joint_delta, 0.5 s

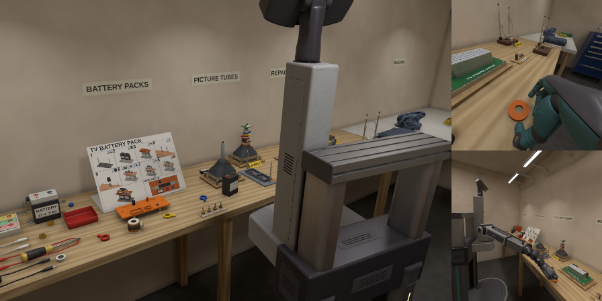R joints 48 79 165 11 -33 27, 613 -544 836, 47 14 -87, 30 -95 1, 35, tips 15 10 112, 15 85 113, 6 36 87, -8 31 78, -18 32 70. Torso joints 630. Base. Camera -748 727 1603, 84 -41 -35, -43 -90 2

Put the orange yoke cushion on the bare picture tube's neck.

R490474523494529510501t500500500i500500500m500500500r500500500l501500500 B500500500
